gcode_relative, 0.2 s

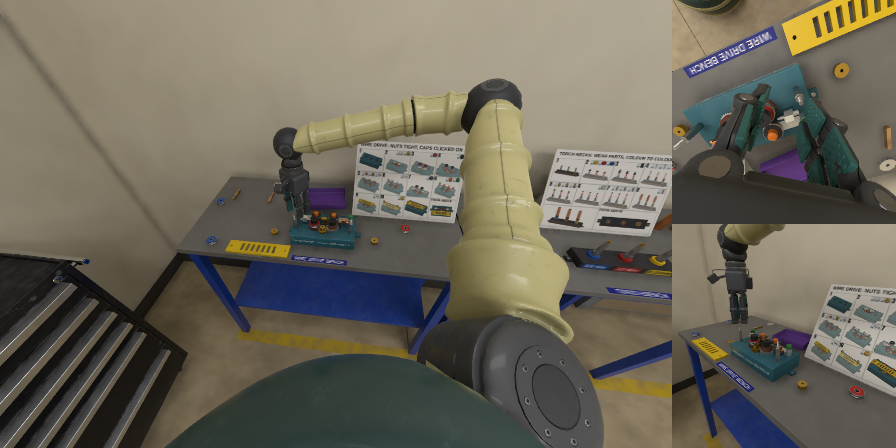R 700 -298 158, -1 1 -100, 99 17 0, 42. Base. Head -35 45. Camera 117 -48 702, 58 -40 -71, -57 -82 0

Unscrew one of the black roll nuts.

G91 G1 X-8.7 Y-28.9 Z-10.8 A-0.2 B0.1 C-18.4 S41.9
